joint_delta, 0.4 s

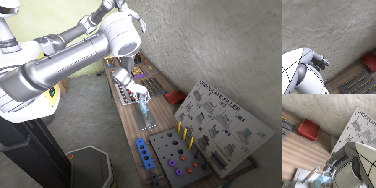R joints 110 29 -118 104 -116 62 -54, 581 -50 128, 2 -1 -100, 95 -30 2, 22, tips 15 30 134, 26 68 135, 7 68 136, -11 47 60. L joints 80 65 -42 112 73 -97 60, 656 251 472, 0 0 -100, -100 0 0, 104, tips 9 10 133, 25 -112 135, 6 -113 135, -11 -113 131. Torso joints 743. Base. Camera 371 -698 697, 24 76 -60, 94 -33 -4

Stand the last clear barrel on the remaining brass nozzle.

R499499500499500499500502t500499500i500501500m500501500r500499500 L500500500499500500500500 B500500500
